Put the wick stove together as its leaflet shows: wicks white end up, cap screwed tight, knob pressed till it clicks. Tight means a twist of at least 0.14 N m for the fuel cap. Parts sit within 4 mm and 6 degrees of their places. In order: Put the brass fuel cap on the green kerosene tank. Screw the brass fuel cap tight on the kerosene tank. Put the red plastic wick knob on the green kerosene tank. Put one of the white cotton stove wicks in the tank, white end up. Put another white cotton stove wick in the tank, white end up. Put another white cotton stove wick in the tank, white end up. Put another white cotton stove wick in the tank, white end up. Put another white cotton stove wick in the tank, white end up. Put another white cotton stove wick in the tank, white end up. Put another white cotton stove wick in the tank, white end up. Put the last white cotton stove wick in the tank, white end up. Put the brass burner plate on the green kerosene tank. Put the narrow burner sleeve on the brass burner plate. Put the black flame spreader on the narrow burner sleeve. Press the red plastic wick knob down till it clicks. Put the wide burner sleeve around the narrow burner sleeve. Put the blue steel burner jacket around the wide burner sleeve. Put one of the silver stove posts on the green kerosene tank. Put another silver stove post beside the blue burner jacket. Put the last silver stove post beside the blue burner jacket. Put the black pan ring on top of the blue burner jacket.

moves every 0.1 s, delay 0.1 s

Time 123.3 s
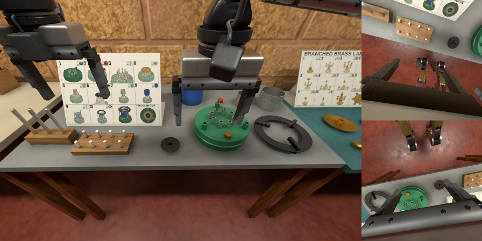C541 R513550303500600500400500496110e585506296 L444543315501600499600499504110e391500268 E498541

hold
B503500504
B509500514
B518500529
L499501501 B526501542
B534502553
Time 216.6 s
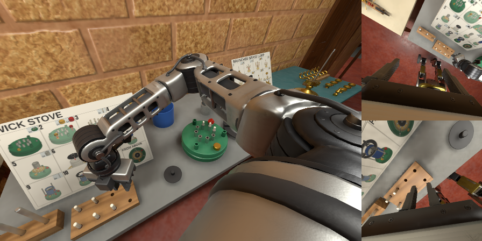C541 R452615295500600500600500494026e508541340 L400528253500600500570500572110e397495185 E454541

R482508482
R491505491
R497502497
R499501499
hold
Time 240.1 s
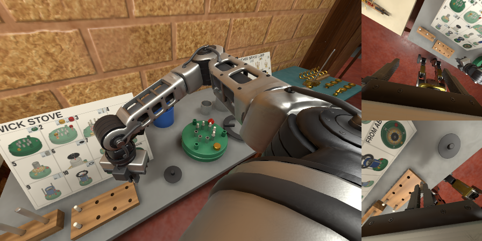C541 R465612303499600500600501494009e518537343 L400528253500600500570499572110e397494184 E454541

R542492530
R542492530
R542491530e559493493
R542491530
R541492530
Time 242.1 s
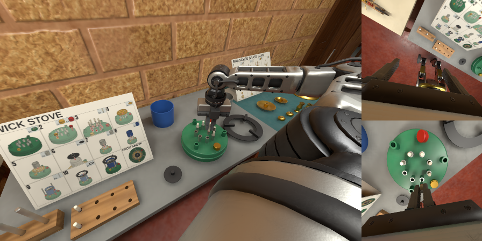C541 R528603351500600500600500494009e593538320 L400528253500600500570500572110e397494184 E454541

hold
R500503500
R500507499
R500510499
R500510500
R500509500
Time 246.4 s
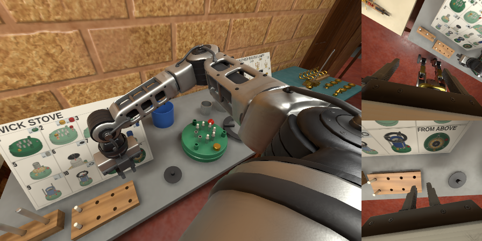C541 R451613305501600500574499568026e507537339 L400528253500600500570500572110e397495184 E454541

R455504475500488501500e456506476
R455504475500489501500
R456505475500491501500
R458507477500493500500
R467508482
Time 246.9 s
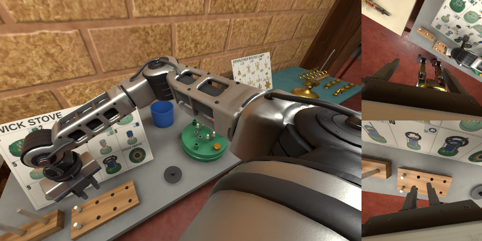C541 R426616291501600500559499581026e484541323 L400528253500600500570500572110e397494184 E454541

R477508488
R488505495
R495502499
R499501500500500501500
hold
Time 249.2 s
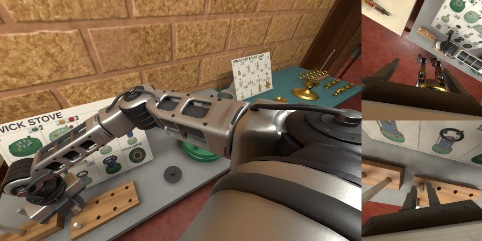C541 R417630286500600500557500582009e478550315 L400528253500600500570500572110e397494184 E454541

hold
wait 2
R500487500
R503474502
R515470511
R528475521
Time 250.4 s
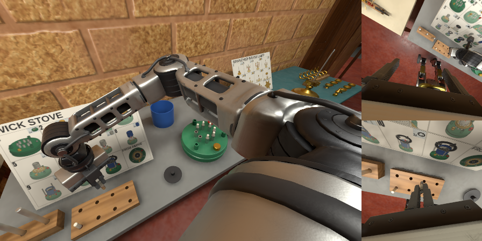C541 R440614303499600501557500582009e503537338 L400528253500600500570500572110e397495184 E454541

R544493532
R544493532
R544493532
R544492532
R544492532
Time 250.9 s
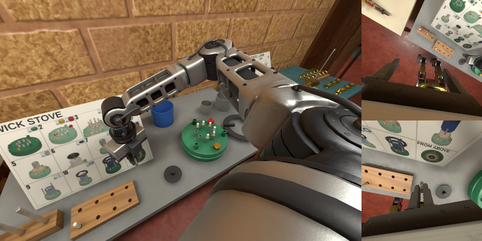C541 R464610321499600500557500582009e532533345 L400527253500600500570499572110e398494184 E454541

R544492532e553495498
R544492532e553494494
R543492531
R543492531
R543492532
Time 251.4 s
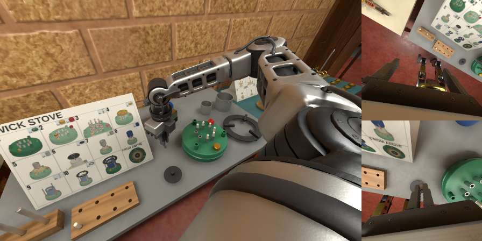C541 R486606337500600500557500582009e556532343 L400528253500600500570500572110e397494184 E454541

R543492532
R543493532
R542495531
R534499524
R523502517
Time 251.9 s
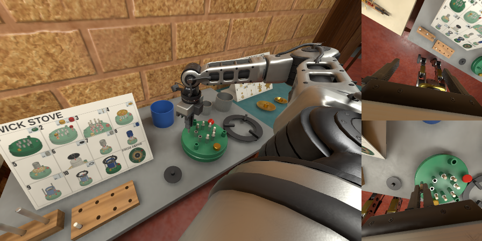C541 R512602356500600500557500582009e580535331 L400528253500600500570500572110e397494184 E454541

R512503510
R505501504
R501500501
hold
hold
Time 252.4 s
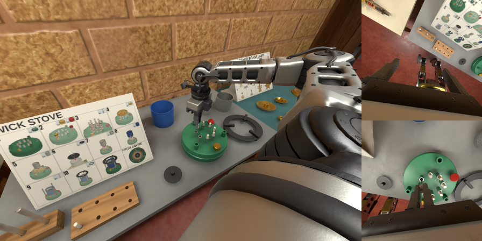C541 R517603360500600501557499582009e582536330 L400528253500600500570500572110e397494184 E454541

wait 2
R500504500499500500500
R500508500
R500510500
R500510500
R500509500
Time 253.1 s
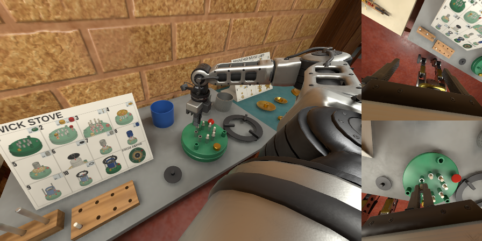C541 R517606360500600500557500582009e581536331 L400528253500600500570500572110e397494184 E454541

R500507500
R500507500
R500507500
hold
R500501500
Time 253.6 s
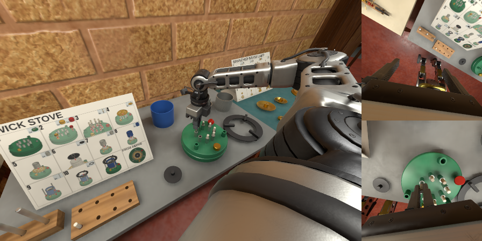C541 R517610360500600500557500582009e580536331 L400528253500600500570500572110e397494184 E454541

hold
hold
R500507500
R500513500
R500513500
R500509500
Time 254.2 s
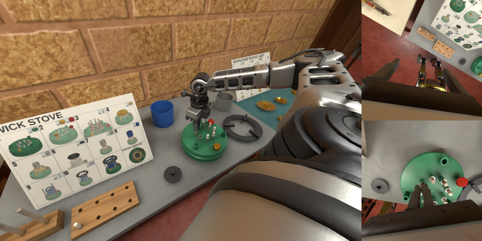C541 R517614360500600500557500582009e579537332 L400528253500600500570500572110e397494184 E454541

R500505500
R500502500500501500510
hold
hold
hold
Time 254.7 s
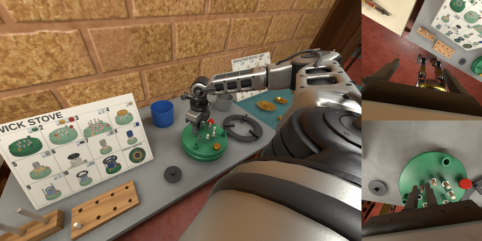C541 R517616360500600500558500582019e579537332 L400528253500600500570500572110e397494184 E454541

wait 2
R500488500
R498476498
R488475490
R476481480
R467491473e481494512 Le500501500
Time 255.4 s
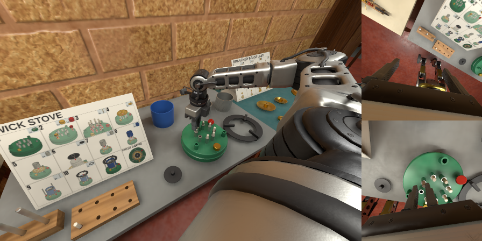C541 R513607357500600500558500582019e578536333 L400528253500600500570500572110e397494184 E454541

R463500469500499500507e473493516
R462504468e468494517
R462506467
R461507467
R461507467
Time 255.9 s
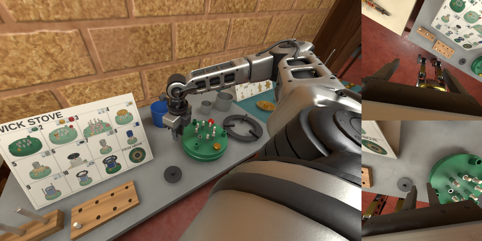C541 R493608339500600500557500582026e559533342 L400528253500600500570500572110e397494184 E454541

R462506466
R463505466e454497508
R463505466
R463505466
R463505465
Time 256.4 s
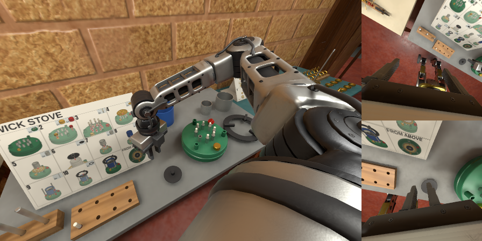C541 R472611320500600500557500582026e532533345 L400528253500600500570500572110e397494184 E454541

R463504465
R463504466
R463504466e452503486
R463504465
R463504466
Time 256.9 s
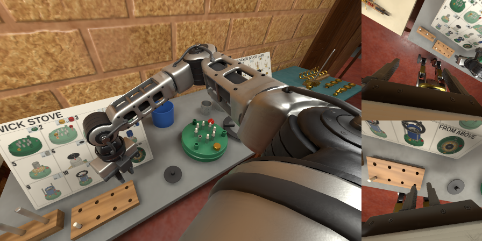C541 R453613303500600500557500582026e510536341 L400528253500600500570500572110e397494184 E454541

R463504466
R463504466
R462504467
R465506468
R473507475
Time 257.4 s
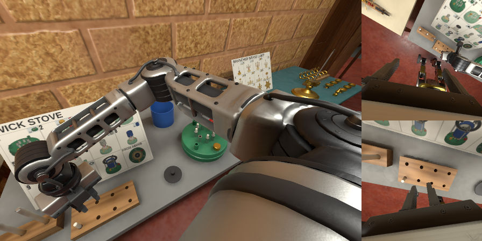C541 R430616282501600500557500582026e483541323 L400528253500600500570500572110e397494184 E454541

R481508484
R490505492
R496502497
R499501500
hold
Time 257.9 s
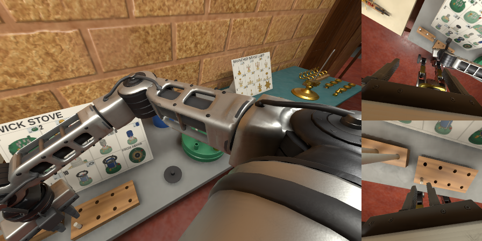C541 R423619275500600500557500582026e479544317 L400528253500600500570500572110e397494184 E454541

hold
R500500500
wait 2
R500506500
R499511500
R499515500
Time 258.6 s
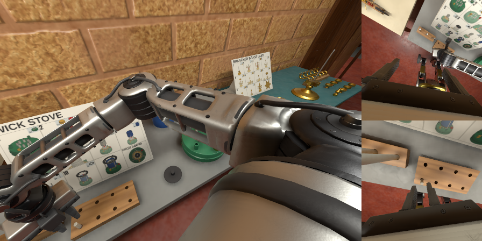C541 R423621275500600500557500582026e479544317 L400528253500600500570500572110e397494184 E454541

R500516500
R500517500
R500516500
R500511500
R500506500
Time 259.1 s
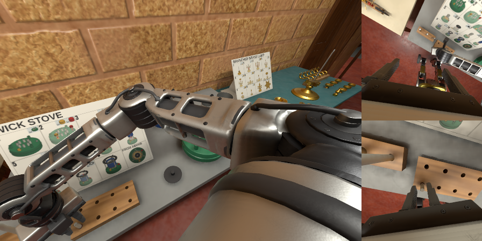C541 R423629275500600499557500582026e478549315 L400528253500600500570500572110e397494184 E454541

hold
hold
R500500500501500500474
hold
hold
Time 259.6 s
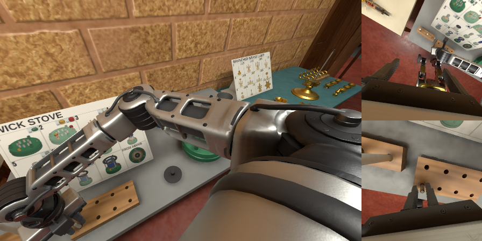C541 R423630275500600500557500582009e478550315 L400528253500600500570500572110e397494184 E454541

hold
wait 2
R500486500
R503473503
R515471512
R528475522
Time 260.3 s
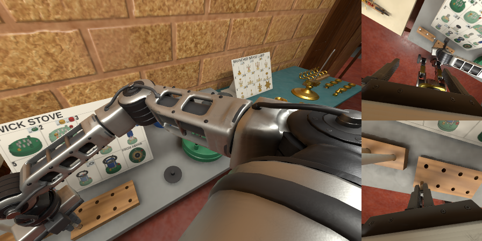C541 R423624276500600501557500582009e479547317 L400528253500600500570500572110e397494184 E454541

R537482529e531481533
R541489533
R543493534499501499500
R543493534
R544493534
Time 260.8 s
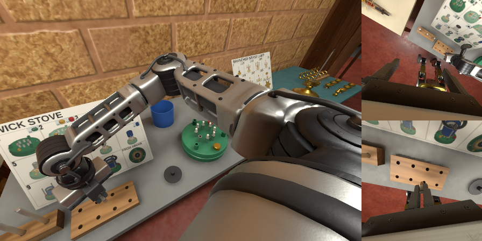C541 R445614293499600500558501582009e503537337 L400528253500600500570499572110e397494184 E454541

R544494534
R543494534e553491516
R543493534e554491511
R543492533e557492507
R543492533e558493502
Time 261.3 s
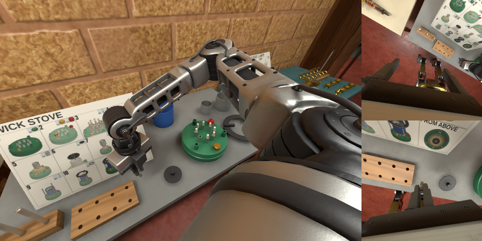C541 R469610312499600500558501582009e533532345 L400528253500600500570499572110e397494184 E454541

R543492533
R543492533
R542492533
R542492534
R542492534
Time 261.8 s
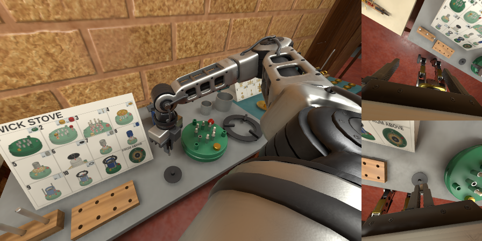C541 R493606331500600500558500582009e565533340 L400528253500600500570500572110e397494184 E454541

R542492534
R543493533
R541495532
R532499526
R523503518
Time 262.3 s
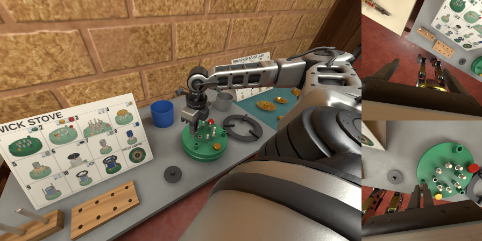C541 R514602347500600500558500582009e583536329 L400528253500600500570500572110e397494184 E454541

R512503510
R504501504
R501500502
hold
hold
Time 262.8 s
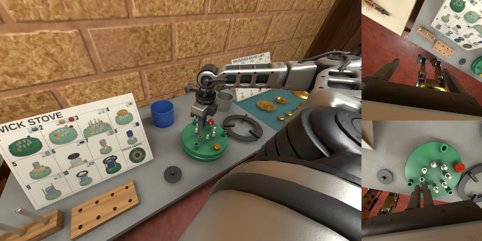C541 R521603353500600500558500582009e587537326 L400528253500600500570500572110e397494184 E454541

hold
hold
R500504499
R500508499
R500510500
R500510501
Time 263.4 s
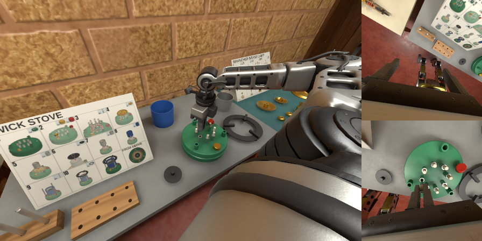C541 R521605353500600500558500582009e587537326 L400528253500600500570500572110e397494184 E454541

R500509500
R500508500
R500507500
R500506500
R500504499
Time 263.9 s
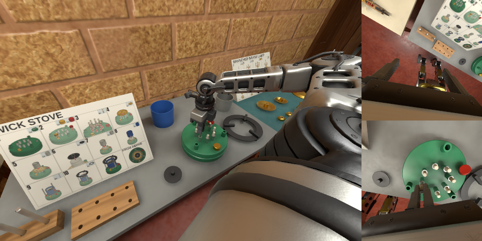C541 R521610353500600500558500582009e586537327 L400528253500600500570500572110e397494184 E454541

hold
hold
R500507500
R500513500
R500513499
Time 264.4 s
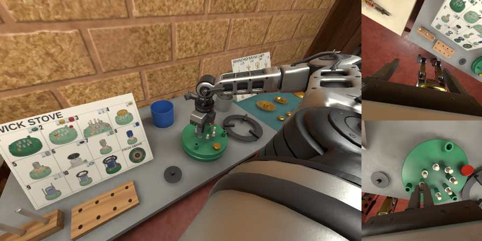C541 R521613353500600500558500581009e585537328 L400528253500600500570500572110e397494184 E454541

R500510499
R500506499
R500502500499500500510
R500501500
hold
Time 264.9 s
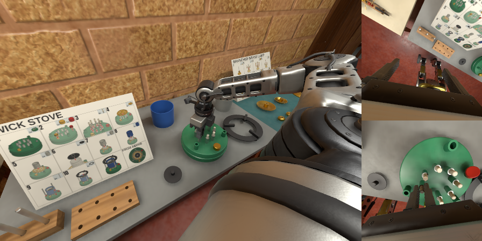C541 R520616353500600500558500582019e584537328 L400528253500600500570500572110e397494184 E454541

R500500500
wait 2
R500491500
R500484500
R500483500
R500486500
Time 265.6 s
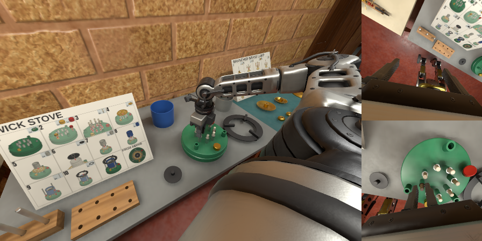C541 R521613353500600500558500581019e585537327 L400528253500600500570500572110e397494184 E454541

R500492500
hold
hold
hold
B500500495
B501500488
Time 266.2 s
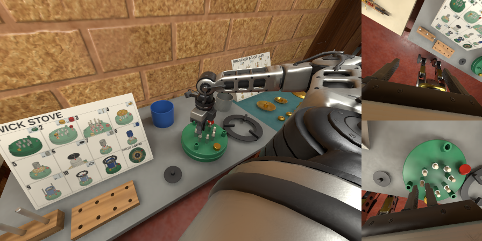C541 R521609353500600500558500582019e586537327 L400528253500600500570500572110e397494185 E454541

B502500479
R501500500 L500500501 B503500471
B504500463
B505500455
B505500448
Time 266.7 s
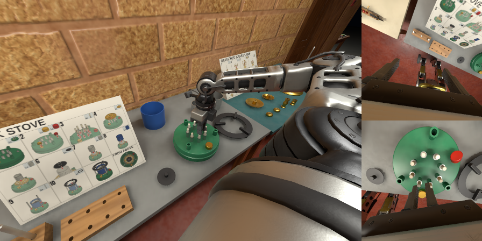C541 R521609353500600500558500582019e588537325 L400528253500600500570500572110e396494187 E454541

L500500501 B506500442
R501500500 B507499437
B507499432
B508499427
L501500500 B508500424
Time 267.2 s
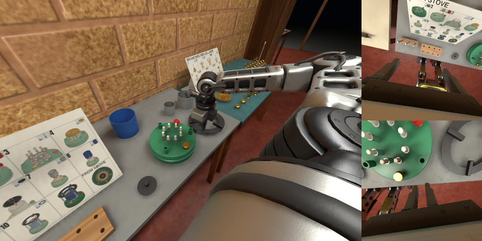C541 R521609353500600500558500582019e589537324 L400528254500600500570500572110e396494188 E454541

B508500421
B508499420
B509499420
B509499420
R500500500 B508500421
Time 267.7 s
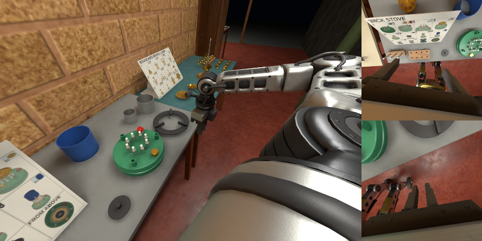C541 R521609353500600500558500582019e589537324 L400528254500600500570500572110e396494189 E454541

B508500424
B507499427
B507499431
B507500436
B506500441
